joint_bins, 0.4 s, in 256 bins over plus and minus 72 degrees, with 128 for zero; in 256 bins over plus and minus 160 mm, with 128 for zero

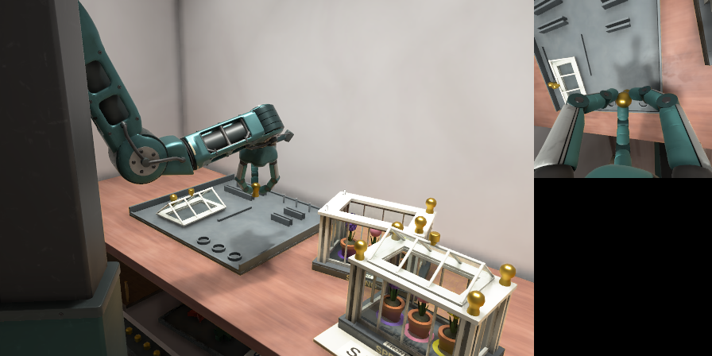R joints 66 16 89 55 -79 114, 385 -350 179, 34 1 -94, -94 -3 -34, 19, tips 0 -17 152, 16 9 152, -15 9 153. Torso joints 841. Base. Camera -649 -270 573, 94 -10 -34, -10 -100 2

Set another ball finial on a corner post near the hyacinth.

146 146 107 134 116 116 7 128 128 128 127 128 127 128 128 128 128 128 128 128
